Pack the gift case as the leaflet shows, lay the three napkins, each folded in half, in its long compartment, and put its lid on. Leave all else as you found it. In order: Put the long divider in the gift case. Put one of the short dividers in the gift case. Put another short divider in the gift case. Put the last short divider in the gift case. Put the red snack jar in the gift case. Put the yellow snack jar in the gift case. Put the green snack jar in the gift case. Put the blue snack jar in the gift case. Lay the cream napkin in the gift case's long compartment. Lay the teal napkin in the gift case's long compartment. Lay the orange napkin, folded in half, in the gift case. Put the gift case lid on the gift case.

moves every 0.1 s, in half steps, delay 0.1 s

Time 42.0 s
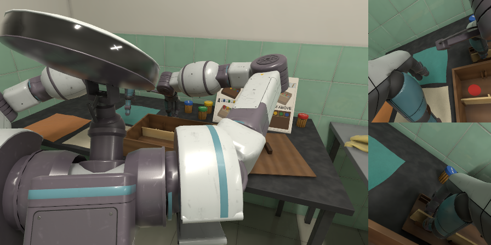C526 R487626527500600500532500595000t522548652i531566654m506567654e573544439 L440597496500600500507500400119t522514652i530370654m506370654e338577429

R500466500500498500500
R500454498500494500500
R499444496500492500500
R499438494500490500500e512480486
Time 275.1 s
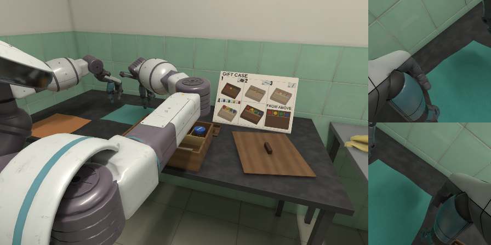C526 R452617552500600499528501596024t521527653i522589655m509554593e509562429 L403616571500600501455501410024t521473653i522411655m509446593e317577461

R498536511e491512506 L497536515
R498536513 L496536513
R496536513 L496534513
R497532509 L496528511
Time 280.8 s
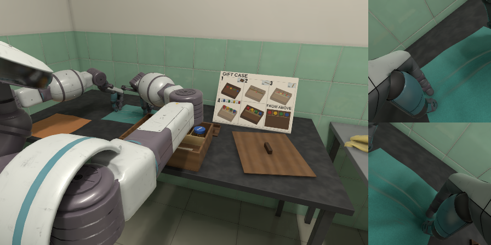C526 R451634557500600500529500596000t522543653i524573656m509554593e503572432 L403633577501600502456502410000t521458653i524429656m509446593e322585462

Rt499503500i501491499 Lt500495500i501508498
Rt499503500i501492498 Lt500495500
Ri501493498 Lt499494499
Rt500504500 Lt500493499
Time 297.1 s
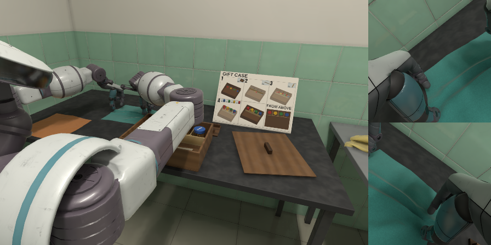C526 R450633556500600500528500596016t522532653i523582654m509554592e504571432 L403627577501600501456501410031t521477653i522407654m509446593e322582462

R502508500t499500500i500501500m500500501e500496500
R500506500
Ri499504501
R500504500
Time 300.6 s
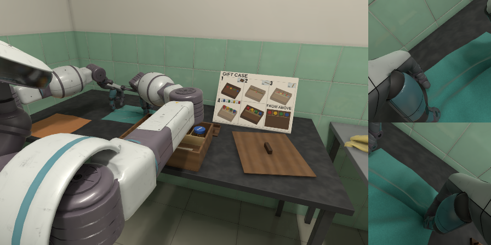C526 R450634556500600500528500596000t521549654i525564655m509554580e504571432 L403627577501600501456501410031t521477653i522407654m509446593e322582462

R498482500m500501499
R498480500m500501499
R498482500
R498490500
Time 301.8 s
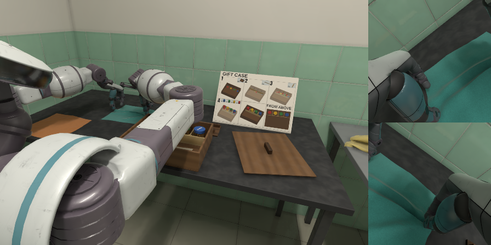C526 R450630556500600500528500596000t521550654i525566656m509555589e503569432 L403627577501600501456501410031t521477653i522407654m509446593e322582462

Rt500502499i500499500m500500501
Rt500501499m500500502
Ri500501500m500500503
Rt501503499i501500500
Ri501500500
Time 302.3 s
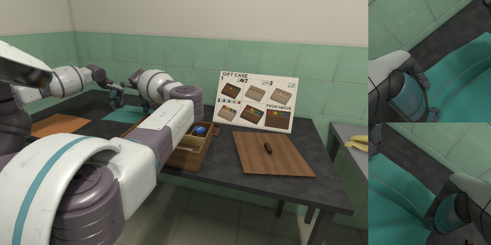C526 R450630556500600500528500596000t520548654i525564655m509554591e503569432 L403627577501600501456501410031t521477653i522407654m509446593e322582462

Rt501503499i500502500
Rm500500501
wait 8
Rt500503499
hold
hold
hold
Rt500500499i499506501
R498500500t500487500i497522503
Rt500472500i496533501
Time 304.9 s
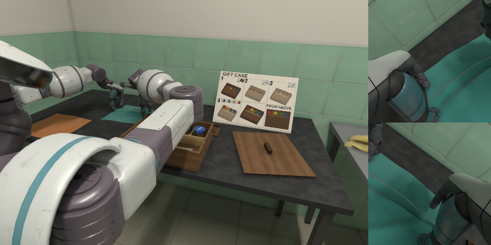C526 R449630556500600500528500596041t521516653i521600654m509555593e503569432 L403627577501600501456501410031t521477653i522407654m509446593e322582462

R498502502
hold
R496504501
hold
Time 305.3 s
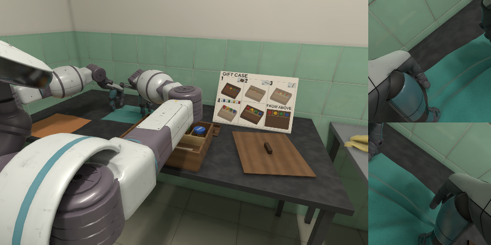C526 R449631557500600500528500596040t521516653i521599654m509555593e503570433 L403627577501600501456501410031t521477653i522407654m509446593e322582462

R498504500
R500504500
hold
R500504500
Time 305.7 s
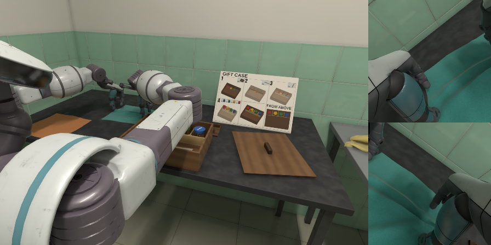C526 R449632557500600500528500596040t521516653i521599654m509555593e502570433 L403627577501600501456501410031t521477653i522407654m509446593e322582462

R500504500
R500506500
R500506500
R500506500
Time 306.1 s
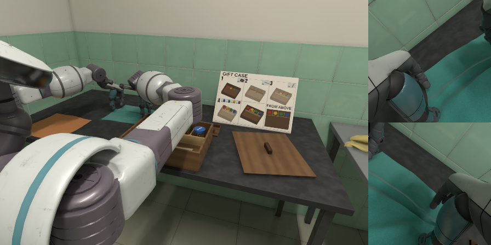C526 R449632557500600500528500596040t521516653i521599654m509555593e502571433 L403627577501600501456501410031t521477653i522407654m509446593e322582462

R500504500
R500504500
R500506500
R500506500
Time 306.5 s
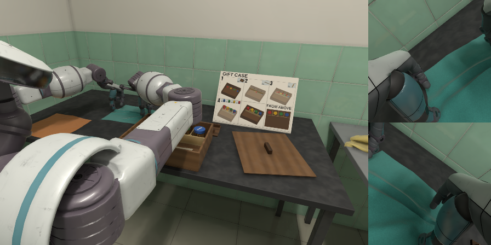C526 R449633557500600500528500596040t521516653i521599654m509555593e502571433 L403627577501600501456501410031t521477653i522407654m509446593e322582462

R500506500
R500504500
R500506500
hold
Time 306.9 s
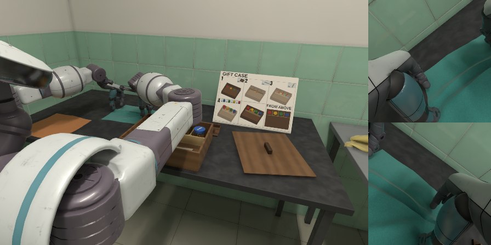C526 R449634557500600500528500596040t521516653i521599654m509555593e502572433 L403627577501600501456501410031t521477653i522407654m509446593e322582462

R500504500
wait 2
Rt500503500i500497500
Rt500505500i500495500
R500504500
Rt500504500i500495500
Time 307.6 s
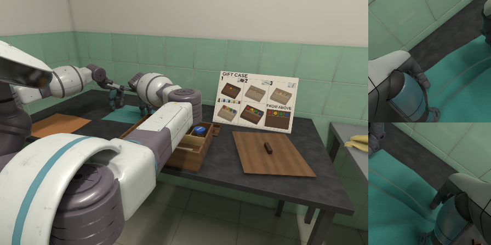C526 R449635557500600500528500596037t521518653i521597654m509555593e502572433 L403627577501600501456501410031t521477653i522407654m509446593e322582462

Rt500504500i500495500
hold
Rt500504500i500495500
Rt500504500i500495500
Rt500504500i500495500
Rt501504500i501494500
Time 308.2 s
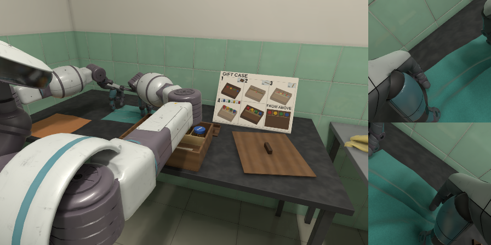C526 R449634557500600500528500596032t521522653i522593655m509555593e502572433 L403627577501600501456501410031t521477653i522407654m509446593e322582462

Rt501504500i501494500
Rt500504500i501493500
Rt500504500i501493500
Rt500504500i501492499
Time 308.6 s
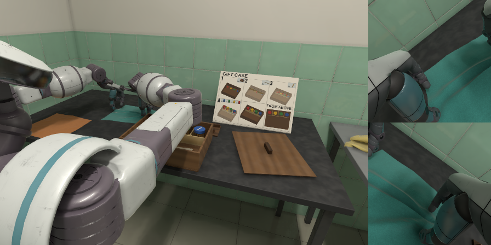C526 R449634557500600500528500596026t521525653i522589655m509555593e502572433 L403627577501600501456501410031t521477653i522407654m509446593e322582462

Rt500504500i501491499
Rt500504500
Rt500504500i500495500
Rt500505500i500496500
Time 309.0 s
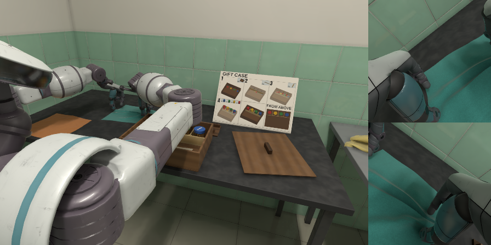C526 R449634557500600500528500596019t521529653i523580655m509555593e502572433 L403627577501600501456501410031t521477653i522407654m509446593e322582462

Rt500506500i500496500
Rt500506500i501495500
Rt500507500i501494500
Rt500506500i501493500
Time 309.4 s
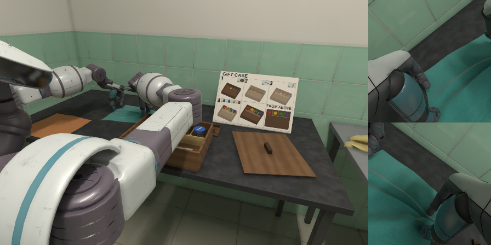C526 R449634557500600500528500596012t521534654i523578655m509555593e502572433 L403627577501600501456501410031t521477653i522407654m509446593e322582462

Rt500506499i501492499
Rt500506500i501491499
Rt500505500i501491499
Rt500504500i501491499
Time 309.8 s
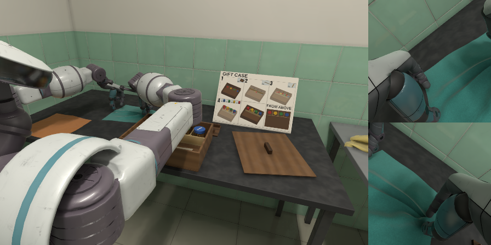C526 R449634557500600501528499596002t521541653i524573656m509555593e502572433 L403627577501600501456501410031t521477653i522407654m509446593e322582462

Rt500505500i502491499
Rt500505500i502491498
Rt500505500i501492498
Ri500497499
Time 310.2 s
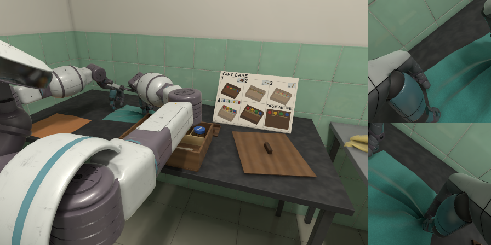C526 R449634557500600500529500596000t522545654i525565655m509555593e502572433 L403627577501600501456501410031t521477653i522407654m509446593e322582462

Rt500505498i501493498m500500499
Rt500507497i501491497m500499496
hold
Rm500500496
Rt500507498m500500496
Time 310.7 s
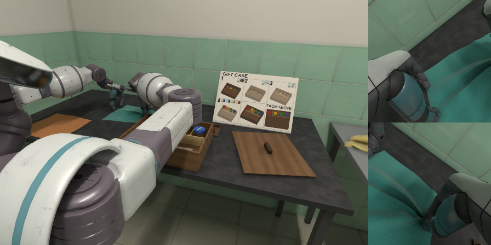C526 R449634557500600500528500596000t521545653i525565655m509554589e502572433 L403627577501600501456501410031t521477653i522407654m509446593e322582462

R498506500m500500496
Rm500500497
R498504500m500501497
R498502500
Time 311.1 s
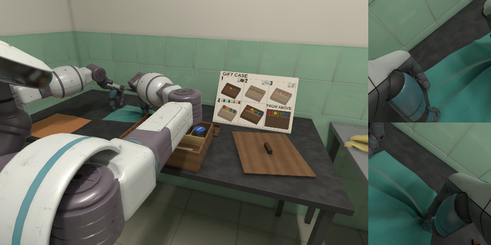C526 R449634557500600500528500596000t521545653i525565655m509554584e502572433 L403627577501600501456501410031t521477653i522407654m509446593e322582462

R498498500
R498492500
R500488500
R500486500e502484498
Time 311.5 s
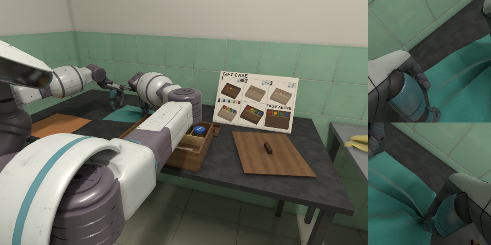C526 R449633557500600500528500596000t521545653i525565655m509555583e502572433 L403627577501600501456501410031t521477653i522407654m509446593e322582462

R500486498
R500484500
R500484500
R500482500
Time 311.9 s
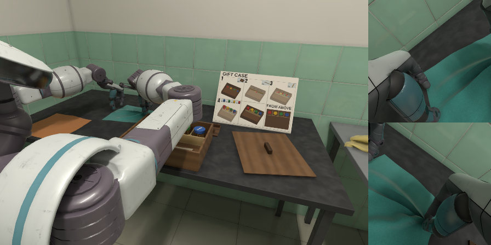C526 R449630557500600500528500596000t521545653i525565655m509555583e502569433 L403627577501600501456501410031t521477653i522407654m509446593e322582462

R500480500
R500478500
R500480500
R500480500
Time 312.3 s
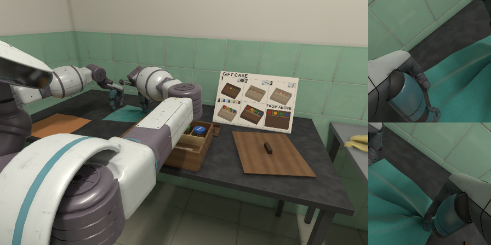C526 R449626557500600500528500596000t521545653i525565655m509555583e502568433 L403627577501600501456501410031t521477653i522407654m509446593e322582462

R500478500
R500478500
R500480500
R500486500
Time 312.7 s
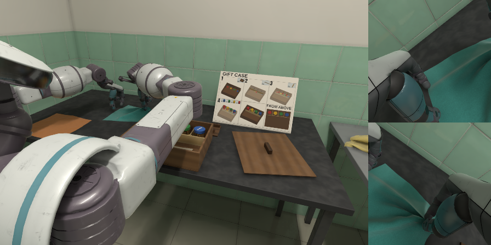C526 R449622557500600500528500596000t521545653i525565655m509555583e502566432 L403627577501600501456501410031t521477653i522407654m509446593e322582462

R498490500
hold
hold
hold
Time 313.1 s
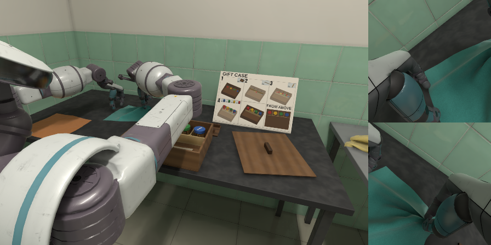C526 R448620557500600500528500596000t521545653i525565655m509555583e502565433 L403627577501600501456501410031t521477653i522407654m509446593e322582462

L502500498t500501500i500499500
L504502497t500505500i500495500
L504502497t500508500i500492500
L506504497500498500500t500511500i500490500
L507504495t500511500i500489500
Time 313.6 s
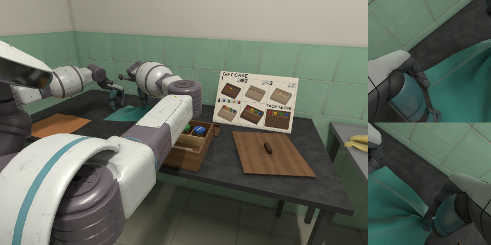C526 R448620557500600500528500596000t521545653i525565655m509555583e502565433 L403628577500600501456501410040t521483653i522401655m509446593e322582462

L507504495t500511500i499489500
L508502497498498500500t500511500i499489500
L508502497t500511500i500490500
L509502494500498500500t500511500i500490500
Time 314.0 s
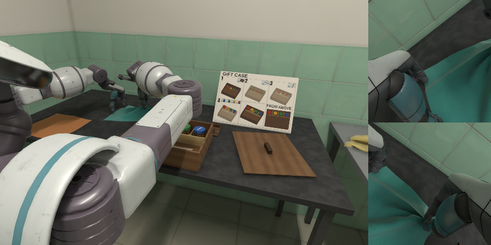C526 R448620557500600500528500596000t521545653i525565655m509555583e502565433 L405628576500600500457500410061t521497654i521386655m509446593e323583462

L507504495
L507504495500498500500
L506504497
L506504497
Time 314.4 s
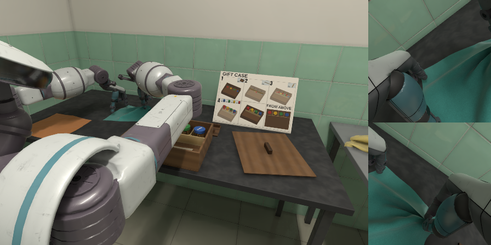C526 R448620557500600500528500596000t521545653i525565655m509555583e502565433 L406629575500600500458500409075t521506654i521378655m509446593e323583462

L502506500
L502506500
L500506500
L500506500
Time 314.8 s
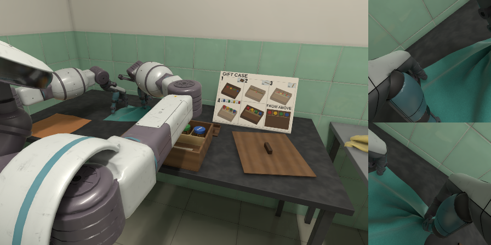C526 R448620557500600500528500596000t521545653i525565655m509555583e502565433 L407630575500600500458500409075t521506654i521378655m509446593e323583462

L500506500
L500506500
L500506500
L500508500
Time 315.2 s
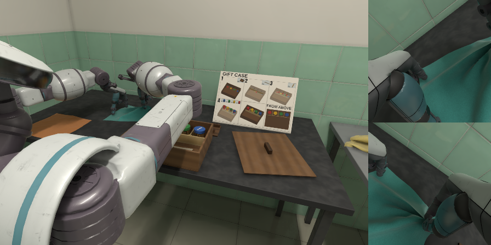C526 R448620557500600500528500596000t521545653i525565655m509555583e502565433 L407632575500600500458500409075t521506654i521378655m509446593e323584462

L500508500
L500508500
L500506500
L500506500e500492502
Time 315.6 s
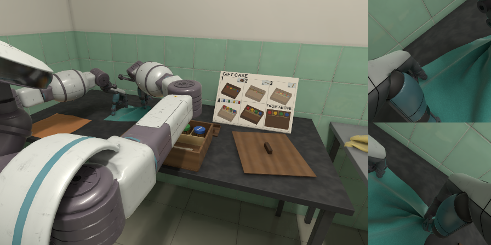C526 R448620557500600500528500596000t521545653i525565655m509555583e502565433 L407633575500600500458500409075t521506654i521378655m509446593e323585462

L500506500e500492502
Li501500500
L500508500
Lt501500499
hold
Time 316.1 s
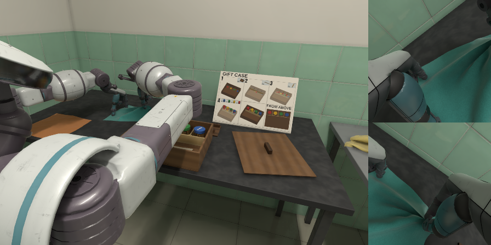C526 R448620557500600500528500596000t521545653i525565655m509555583e502565433 L407633575500600500458500409075t521506654i521378654m509446593e323584462

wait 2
L500506500i501501500
L500506500500500500500t501499501
Lt501498501
hold
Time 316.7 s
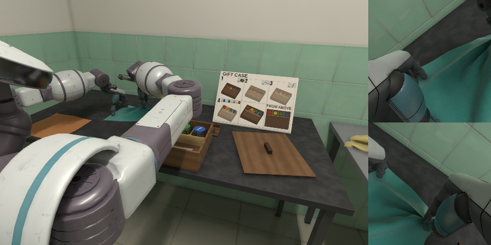C526 R448620557500600500528500596000t521545653i525565655m509555583e502565433 L407634575500600501458501409076t521507653i521377654m509446593e322584462

hold
Lt501497501i500503501
Lt500494500i499507500
hold
Li500505500
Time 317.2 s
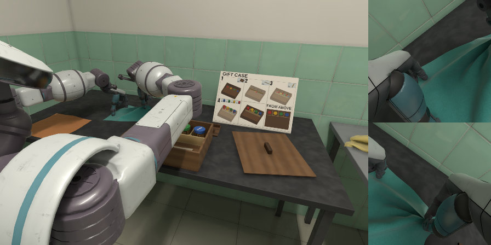C526 R448620557500600500528500596000t521545653i525565655m509555583e502565433 L407633575500600500458501409072t521505653i521381654m509446593e323584462

Lt500493500i500506500
Lt500492501i500507501
Lt500491501i500507501
Lt501497501i501507501
Li501505500
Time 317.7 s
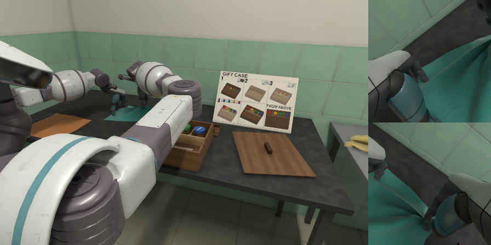C526 R448620557500600500528500596000t521545653i525565655m509555583e502565433 L407633574500600501458501409066t521501653i521386654m509446593e323584462

hold
Li500505500
Lt500499500i500506500
Li500506500
Li500507500
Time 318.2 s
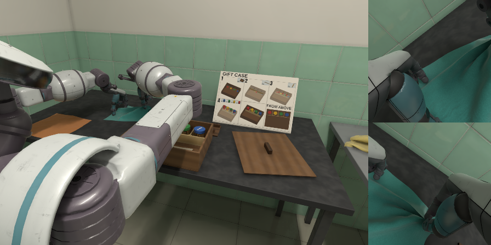C526 R448620557500600500528500596000t521545653i525565655m509555583e502565433 L407633575500600501458501409064t521502653i521390654m509446593e323584462

Li500507500
Li501507500
Li501507501
Li501507501
hold
Li500505500
hold
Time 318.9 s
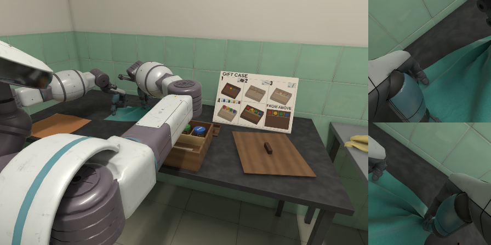C526 R448620557500600500528500596000t521545653i525565655m509555583e502565433 L407633575501600501458502409061t521502653i521396655m509446593e322584462

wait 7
Lt501496501i501502500
Lt501492501i501506500m500500498
Lt501489501i501509500m500501496
hold
Lt501490501i501508500m500500496
Lt501490500i501508499m500500496
Lm500500496
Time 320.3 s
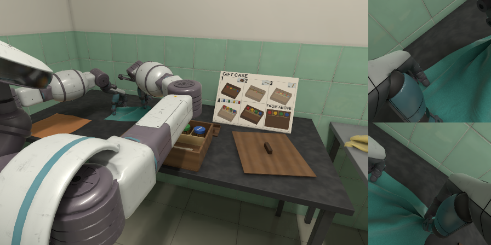C526 R448620557500600500528500596000t521545653i525565655m509555583e502565433 L407633575501600501458501409053t521496654i521401655m509446588e322584462

Lt501490500i501507500m500500496
L500508502t500489500i500506500m500500496
Lt500490500i500506500m500500496
Lt500490499i500507499
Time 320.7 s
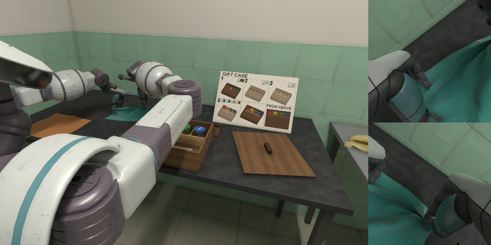C526 R448620557500600500528500596000t521545653i525565655m509555583e502565433 L407633575500600501458501409044t521491653i522407654m509446583e323584462

Lt501490499i501507499m500499498
Lt501490500i501507500
Lt501490500i501506500m500498498
Lt501490500i501505500m500499499
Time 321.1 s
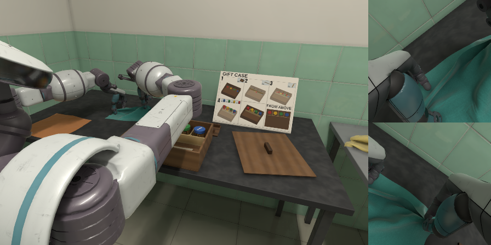C526 R448620557500600500528500596000t521545653i525565655m509555583e502565433 L407633574500600500458500409035t521485653i523414654m509445580e323584462

Lt501490499i501506499
Lt500490499i500505499
Lt500490499i500504499
Lt500490500i500503500
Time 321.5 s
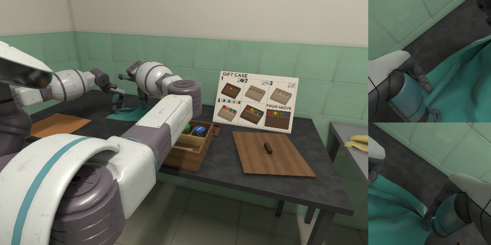C526 R448620557500600500528500596000t521545653i525565655m509555583e502565433 L407633574500600500458500409028t521481653i523421653m509444579e323584462

Li500503500
Lt501490499
Lt501489499i501504500
hold
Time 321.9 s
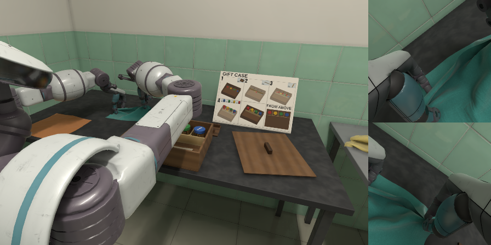C526 R448620557500600500528500596000t521545653i525565655m509555583e502565433 L407633574500600500458500409023t521477653i524424653m509444579e323584462

Lt500490499i500503500
Lt501490499i500503500
Li500503500
Lt501491499i501504500
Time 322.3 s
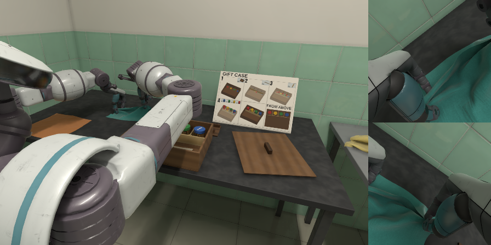C526 R448620557500600500528500596000t521545653i525565655m509555583e502565433 L407633574500600500458500409017t521473653i524428653m509444579e323584462

Lt501491498i501504499
Lt500490498
Li500503500
hold
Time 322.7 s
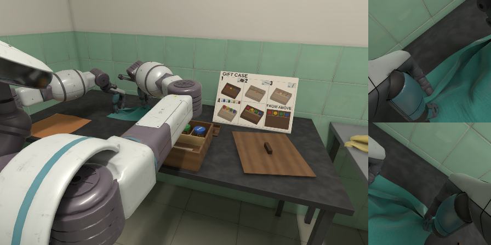C526 R448620557500600500528500596000t521545653i525565655m509555583e502565433 L407633574500600500458500409010t522468652i525432653m509444579e323584462

Lt501494500i500502500
Lt501495500i500502499
Lt500495500i500502500
Li500503499
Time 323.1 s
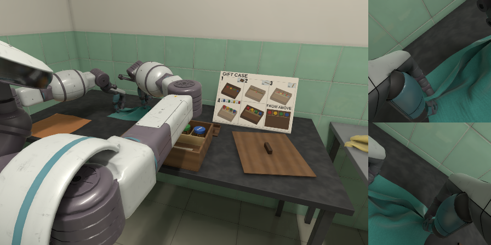C526 R448620557500600500528500596000t521545653i525565655m509555583e502565433 L407633575500600501458501409003t522462652i525434653m509444579e323584462

Lt500495499
Lt500495499i500504499
hold
Li500502500
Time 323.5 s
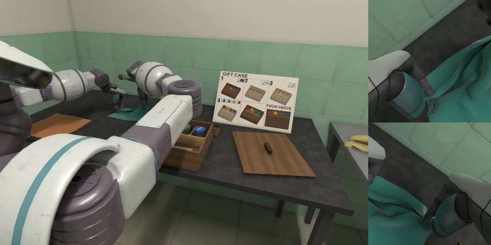C526 R448620557500600500528500596000t521545653i525565655m509555583e502565433 L407633574500600500458501409001t522461652i525436653m509444579e323584462

Lt500494499i500502500
Li500503499
Lt501493499
Li501503499
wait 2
Lt500498500i499498501m500500501
Lt500512501i497479503m500501506
